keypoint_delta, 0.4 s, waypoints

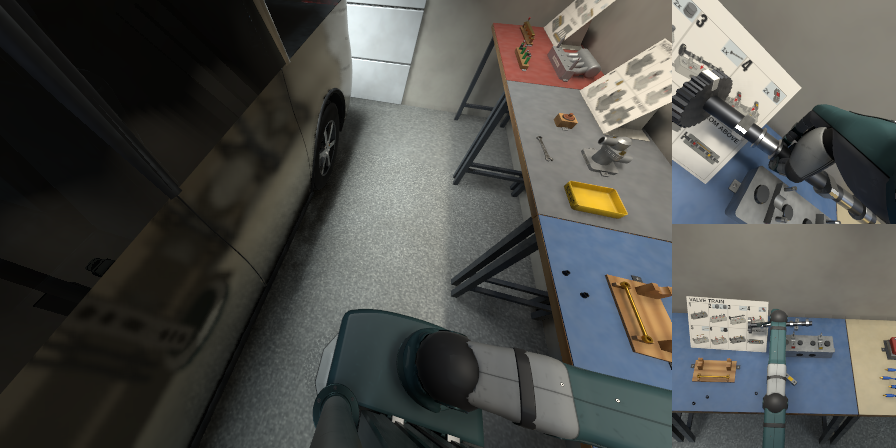R 942 463 -219, -1 100 0, 95 1 -30, 5, tips 15 32 124, 17 60 125, 6 45 62. Base. Camera 680, 0 84 54, 100 0 0

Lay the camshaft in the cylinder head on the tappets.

R498494503506500498496500501t503528488i505470484m500500500 B417500499
